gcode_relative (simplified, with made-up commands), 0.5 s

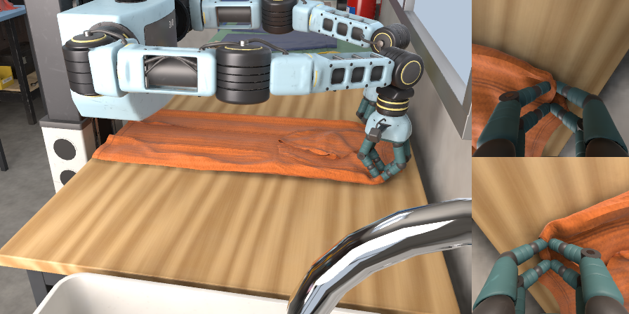R 612 -100 854, 0 0 -100, -92 39 0, 0, tips 19 -11 129, 19 5 127, -19 6 128, -19 -6 128. L 615 109 855, 0 0 -100, 94 34 0, 1, tips 18 11 129, 19 -6 128, -19 -6 127, -19 6 127. Base. Camera 488 -980 1335, -18 86 -47, 98 20 -1

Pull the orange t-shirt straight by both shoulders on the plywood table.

T1 G91 G1 X-5.4 Y1.9 Z0.2
T1 M100 (thumb) 0.0 15.3 -9.7
T1 M100 (index) 0.0 -20.3 -16.7
T1 M100 (middle) 0.0 -19.9 -15.7
T1 M100 (ring) 0.0 20.6 -16.9
T2 G91 G1 X-5.9 Y-1.7 Z0.2 A0.0 B0.0 C0.0 S0.0
T2 M100 (thumb) -0.1 -12.6 -7.8
T2 M100 (index) 0.0 16.4 -13.6
T2 M100 (middle) 0.0 16.0 -13.0
T2 M100 (ring) 0.0 -16.1 -12.9
